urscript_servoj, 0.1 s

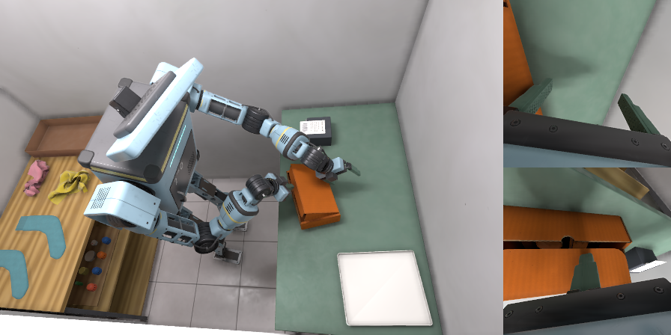R joints 40 -1 -35 104 18 -86 -3, 490 37 116, 43 43 -79, -71 71 0, 0. L joints 72 6 -51 58 16 -72 -40, 700 110 105, 59 10 -80, 79 13 60, 108. Torso joints 483. Base. Camera 652 -474 1229, -26 45 -85, 96 20 -19
servoj([0.7050, -0.0195, -0.6140, 1.8102, 0.3109, -1.5063, -0.0465]) # right
rq_move(255) # right
servoj([1.2605, 0.0983, -0.8927, 1.0101, 0.2836, -1.2509, -0.7010]) # left
rq_move(5) # left
set_torso([0.483])
set_base([0.000, 0.000, 0.0000])

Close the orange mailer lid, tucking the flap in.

servoj([0.6815, -0.0093, -0.6211, 1.8000, 0.3030, -1.4689, -0.0519]) # right
servoj([1.2589, 0.0976, -0.8936, 1.0106, 0.2845, -1.2509, -0.7004]) # left
rq_move(3) # left
